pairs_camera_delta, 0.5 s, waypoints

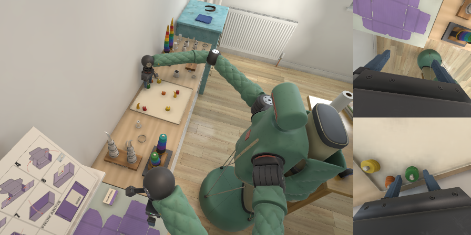R -222 -259 1568, -10 63 77, -43 67 -60, 56. L -68 311 715, -10 63 77, 23 -74 63, 110. Base. Camera 1102, 10 -63 -77

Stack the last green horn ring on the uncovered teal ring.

R: position x=-2 y=+10 z=+11 rotation rx=+0.0 ry=-0.1 rz=+0.1 grip=-38 | L: position x=+0 y=+0 z=+0 | base forward=+0 left=+0 turn_left=+0.0
